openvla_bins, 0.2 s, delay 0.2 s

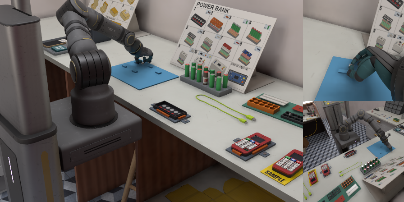R -37 -169 1797, -16 58 80, 95 -14 29, 1, tips 15 28 91, 16 46 92, 6 37 58. Base. Camera 640, 0 -90 -44

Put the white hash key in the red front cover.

129 125 125 128 128 128 0 128 128 128 128 128 128 128 128 128 128 128 128
